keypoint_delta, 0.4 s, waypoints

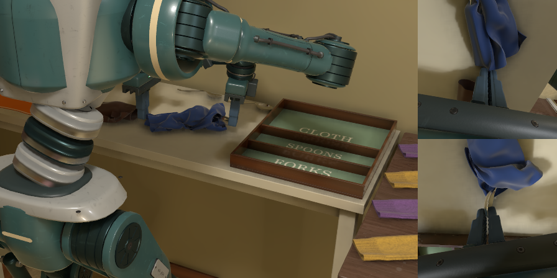R 67 679 1397, -10 99 4, 19 -2 98, 5. L -161 691 1453, -1 100 -1, -43 -1 -90, 2. Base. Camera 719, 0 46 89, 100 -1 0

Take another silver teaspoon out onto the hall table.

R518496497501499505499499494 L500500500502500504498500496 B500500500
